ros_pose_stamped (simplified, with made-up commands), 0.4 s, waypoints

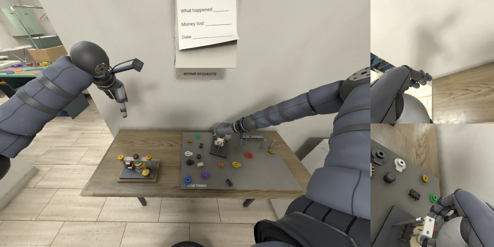R 517 -396 972, 17 -14 -98, 72 69 3, 29, tips 15 24 124, 21 69 126, 4 67 125, -12 63 122, -28 64 109. L 608 51 1243, 0 0 -100, -100 0 0, 96, tips 15 12 123, 21 -106 124, 4 -106 125, -13 -107 122, -28 -104 102. Base. Camera 129 -29 1511, 71 -27 -65, -35 -94 0
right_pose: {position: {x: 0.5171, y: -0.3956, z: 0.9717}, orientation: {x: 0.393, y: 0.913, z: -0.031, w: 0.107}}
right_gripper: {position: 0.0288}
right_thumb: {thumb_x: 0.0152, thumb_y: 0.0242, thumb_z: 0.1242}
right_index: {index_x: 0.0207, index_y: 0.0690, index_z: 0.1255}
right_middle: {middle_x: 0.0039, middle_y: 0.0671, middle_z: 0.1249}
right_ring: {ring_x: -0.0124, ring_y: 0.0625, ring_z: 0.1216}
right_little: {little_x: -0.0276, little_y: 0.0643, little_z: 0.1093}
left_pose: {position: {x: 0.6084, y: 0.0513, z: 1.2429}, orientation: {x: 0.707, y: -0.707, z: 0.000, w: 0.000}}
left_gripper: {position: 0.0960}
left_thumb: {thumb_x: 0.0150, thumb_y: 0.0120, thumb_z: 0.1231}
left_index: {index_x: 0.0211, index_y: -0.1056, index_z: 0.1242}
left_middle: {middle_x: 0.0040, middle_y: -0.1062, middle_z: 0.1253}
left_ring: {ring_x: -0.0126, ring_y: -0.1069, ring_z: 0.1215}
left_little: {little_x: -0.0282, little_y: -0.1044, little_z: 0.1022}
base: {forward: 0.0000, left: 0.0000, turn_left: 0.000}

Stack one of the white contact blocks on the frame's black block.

right_pose: {position: {x: 0.5172, y: -0.3969, z: 0.9380}, orientation: {x: 0.394, y: 0.912, z: -0.031, w: 0.107}}
right_gripper: {position: 0.0137}
right_thumb: {thumb_x: 0.0162, thumb_y: 0.0293, thumb_z: 0.1232}
right_index: {index_x: 0.0211, index_y: 0.0632, index_z: 0.1245}
right_middle: {middle_x: 0.0039, middle_y: 0.0670, middle_z: 0.1250}
right_ring: {ring_x: -0.0125, ring_y: 0.0625, ring_z: 0.1216}
right_little: {little_x: -0.0276, little_y: 0.0643, little_z: 0.1094}
left_pose: {position: {x: 0.6091, y: 0.0508, z: 1.2427}, orientation: {x: 0.707, y: -0.707, z: 0.000, w: 0.000}}
